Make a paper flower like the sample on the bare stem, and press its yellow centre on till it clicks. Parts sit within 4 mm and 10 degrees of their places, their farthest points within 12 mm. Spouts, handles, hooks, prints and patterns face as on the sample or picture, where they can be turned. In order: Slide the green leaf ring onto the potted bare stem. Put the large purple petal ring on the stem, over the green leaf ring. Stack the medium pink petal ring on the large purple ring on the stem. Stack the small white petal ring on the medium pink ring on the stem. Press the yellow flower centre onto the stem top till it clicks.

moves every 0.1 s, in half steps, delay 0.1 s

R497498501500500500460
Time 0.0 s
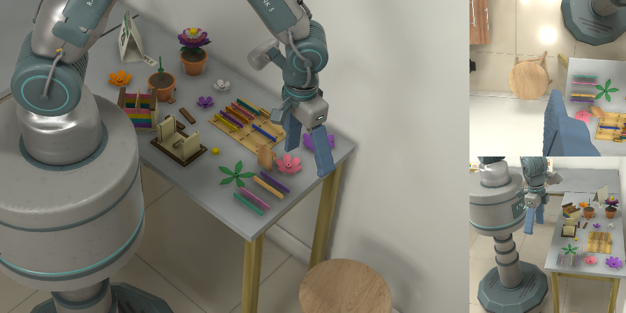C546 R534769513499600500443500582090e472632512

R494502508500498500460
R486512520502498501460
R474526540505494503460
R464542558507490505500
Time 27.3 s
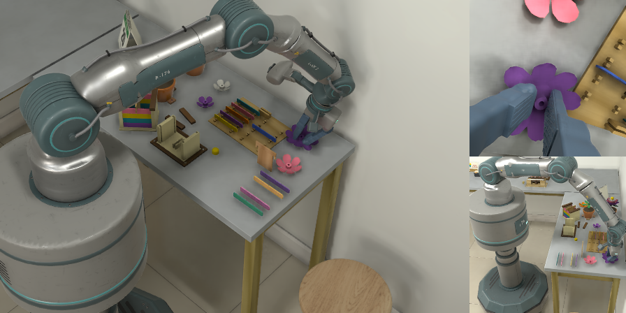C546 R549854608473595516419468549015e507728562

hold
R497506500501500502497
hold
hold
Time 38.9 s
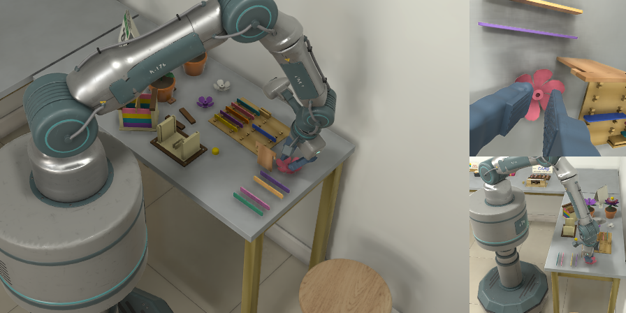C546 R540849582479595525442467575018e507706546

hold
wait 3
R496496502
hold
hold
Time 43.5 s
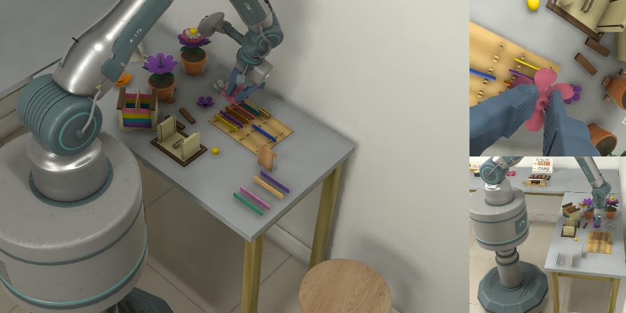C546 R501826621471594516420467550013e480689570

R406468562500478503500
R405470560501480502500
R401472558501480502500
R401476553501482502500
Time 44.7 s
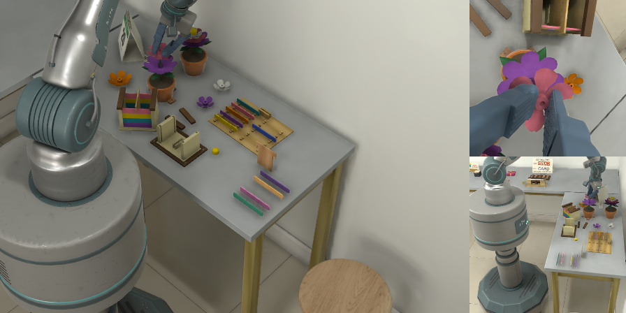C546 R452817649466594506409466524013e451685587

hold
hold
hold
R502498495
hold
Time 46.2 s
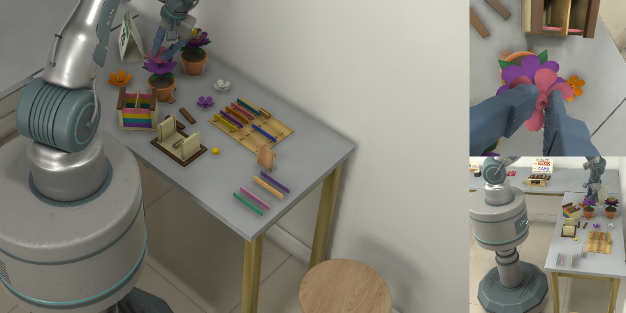C546 R452820648466594506409465524013e451686587

R499510498
R499508498
R499508498
R499508498501502497500
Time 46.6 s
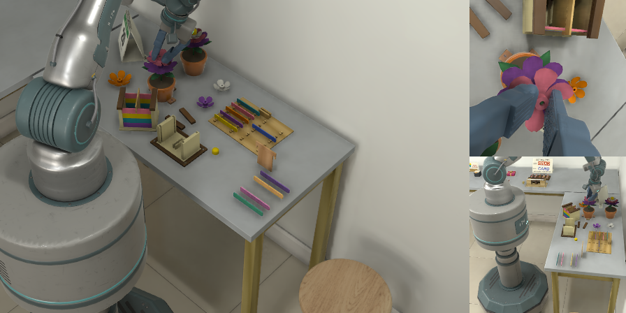C546 R452822648466594506409465524013e452687588

R499510498500502496500
R498508496499500494500
R501510497499500492500
R501510497498500490500
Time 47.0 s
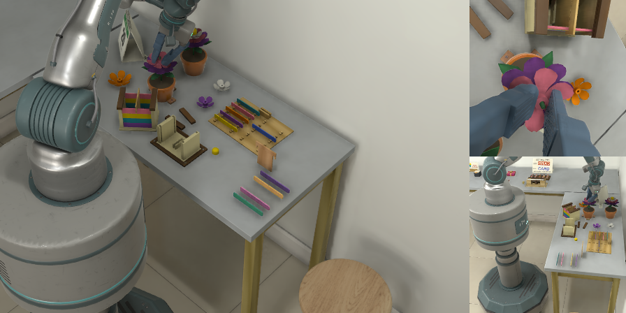C546 R452824648469595506408468525013e451688589

R498510496496500491500
R498508496497500488500
R499508498497500488500
R499496498501500502500
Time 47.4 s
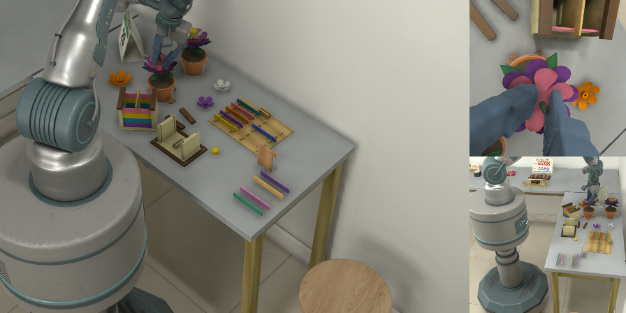C546 R452826648476597504406476526013e449688590

hold
R501498497
hold
hold
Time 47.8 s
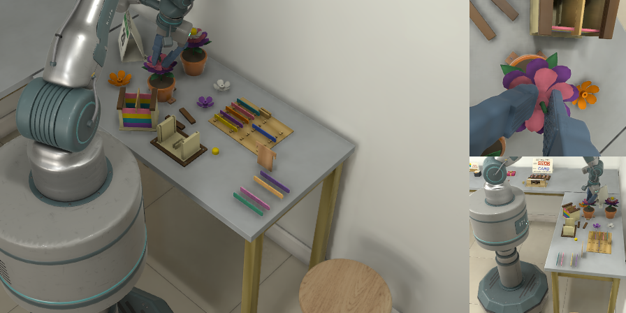C546 R452826648474596504407474525013e449688590

hold
R499496498500500500506
hold
hold
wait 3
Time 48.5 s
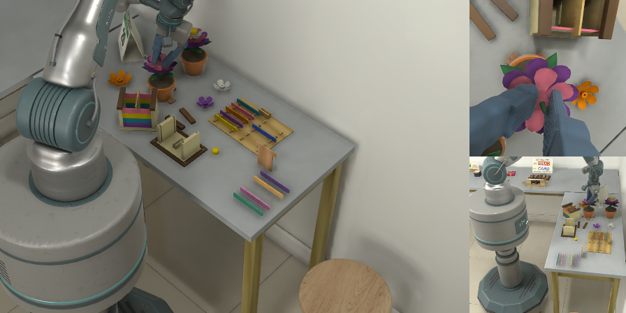C546 R452826648474596504407474526013e449688590

hold
hold
hold
hold
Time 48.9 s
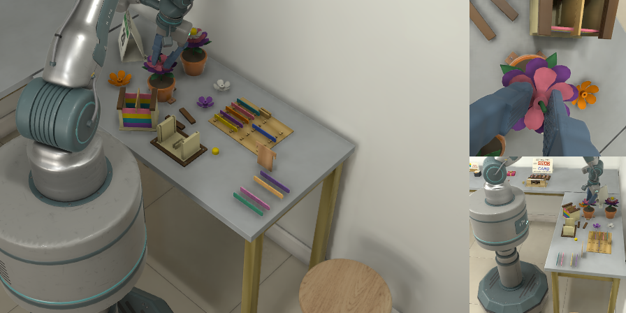C546 R452826649474596504407474526019e449688590

R500480496
R500460496
R505448496
R512454493
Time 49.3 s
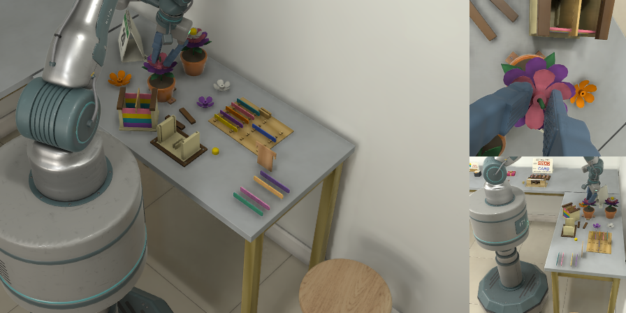C546 R452821648474596504407474526019e448685587

R537478485503498501500
R565502479
R589526480505496502500
R600540491505496502500
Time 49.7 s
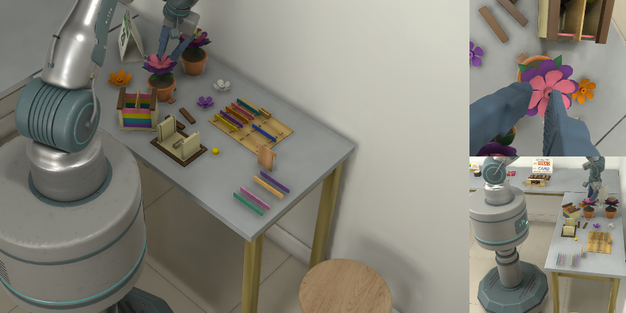C546 R462818645473596505407473524019e455685585

R600552504507496502500
R594560517507496502500
R586566529507496502500
R579570539507496502500
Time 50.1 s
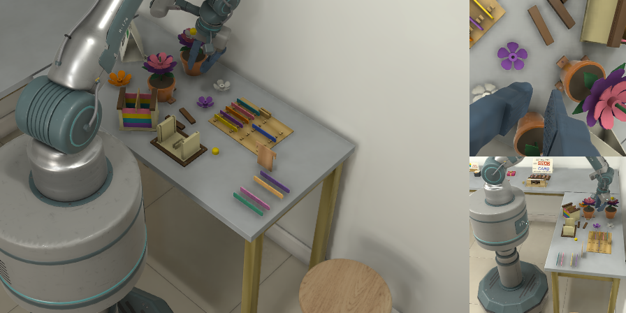C546 R479828647471595508407470520019e466695587

R565572542507498502500
R551570539504498501500
R531558527
R514542514504500499500
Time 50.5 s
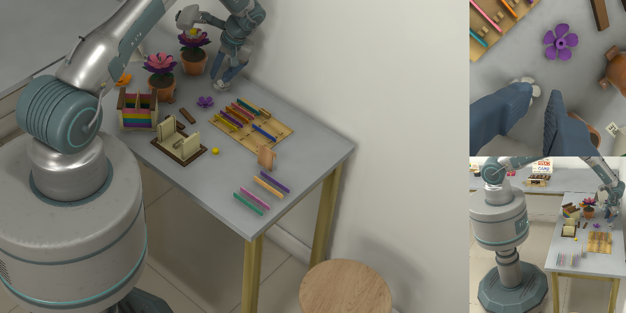C546 R494845656469594511407467517019e476719592

R504520505
hold
hold
hold
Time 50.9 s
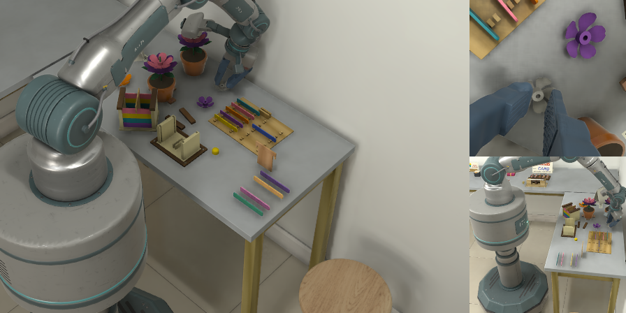C546 R495849657469594512407467517019e476721593

hold
hold
hold
R497496499
hold
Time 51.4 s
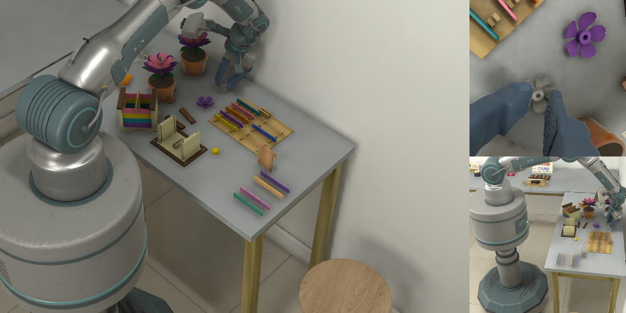C546 R495849657469594512407467517019e476721593

hold
hold
R498504501
R496510501
R496516501
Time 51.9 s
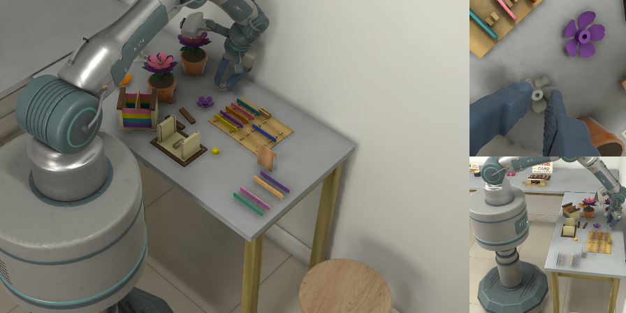C546 R495849658469594512407467517019e476722593

R499516498
R499516498
R501512497500500500500
R499506498
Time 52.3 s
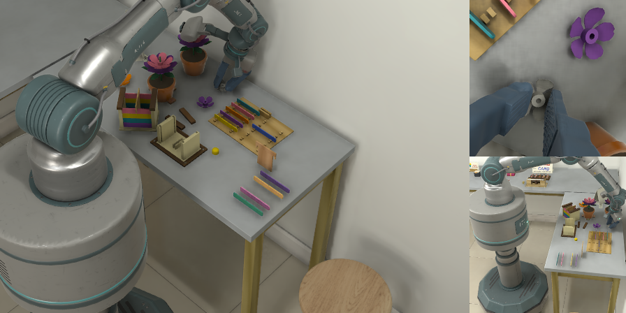C546 R494853658469594512407467517019e476725594

R499504498500500500497
hold
R499506496
R497504497
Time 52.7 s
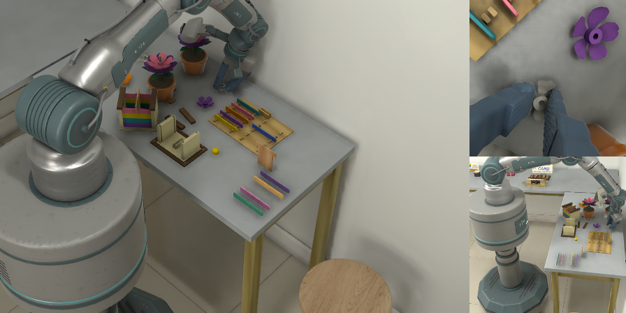C546 R495854658469594512407468517015e477726594

hold
hold
R497504497500500500496
hold
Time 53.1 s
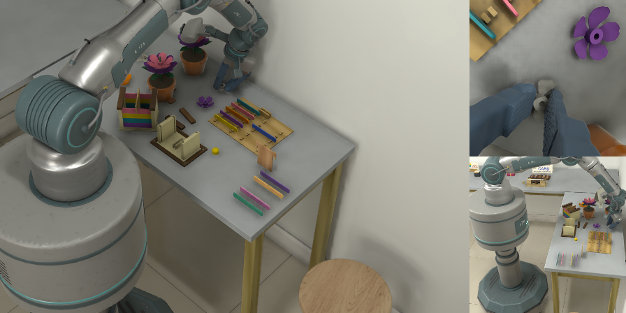C546 R495854658470595512407468517015e476726594

hold
hold
R496480495501500502500
R495456493
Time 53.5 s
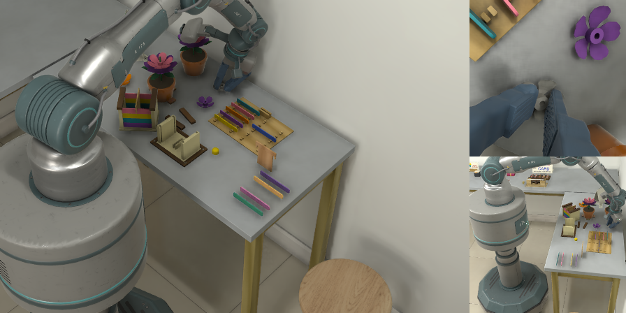C546 R495854658470595512407468517013e476726594

R486422484501502502500
R472404470500504504500
R455400459500508506500
R440408455498508507500
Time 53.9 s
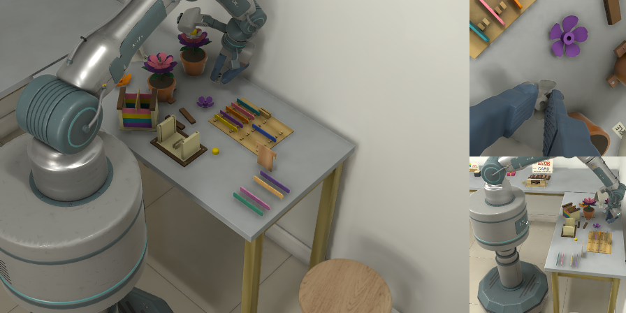C546 R491839654468594513408466519013e473708589

R424416458499508507500
R414424463499508507500
R402432474497508508500
R397442485497506508500
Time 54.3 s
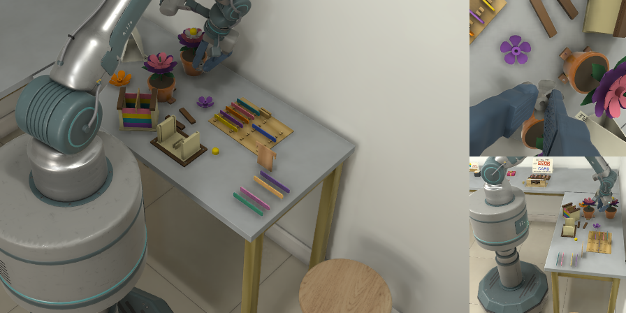C546 R478825647466593514410463524013e467693585

R397456501499506507500
R405470512501504506500
R429488516500502504500
R455502514
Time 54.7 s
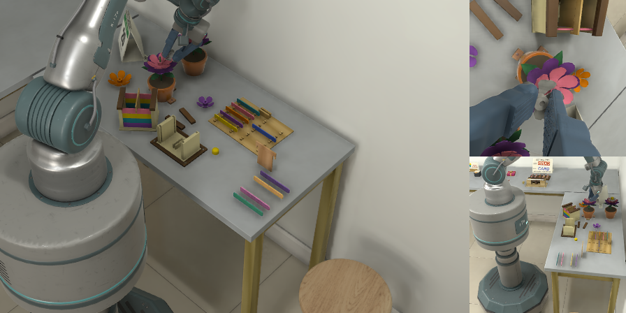C546 R456816647462591515413459528013e454683583

R480506505
R493502499
hold
hold
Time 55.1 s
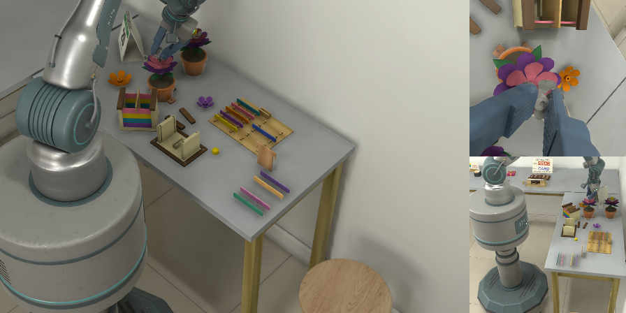C546 R452817649462591515413459528013e453683584

hold
hold
R502500499499500503500
R502502499498500505500
R502506499
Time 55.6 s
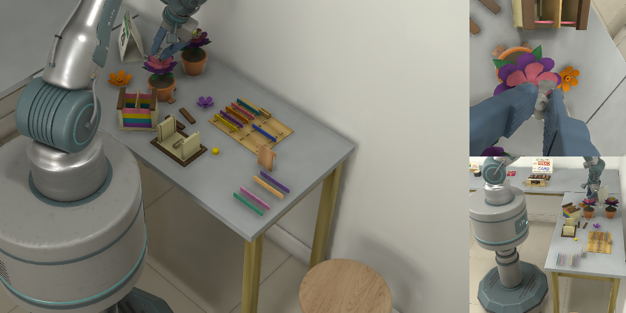C546 R452817649461591515414458529013e453684585

R500506500
R499508498
R499510498
R499510498
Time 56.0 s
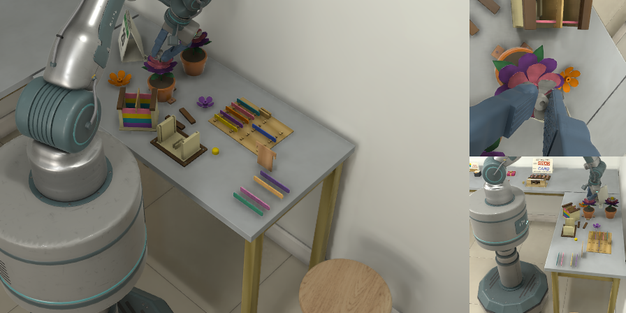C546 R452819649459590514414457529013e454686586

R499508498
R501508497
R501508497
R499510498
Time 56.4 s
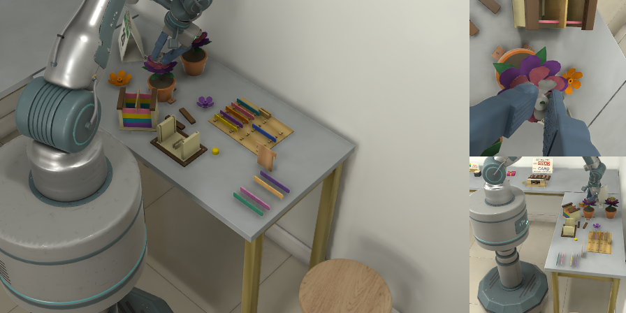C546 R452822649459590514414457529013e455688587

R499508498499500498500
R499510498498500492500
R499496498500500500500
hold
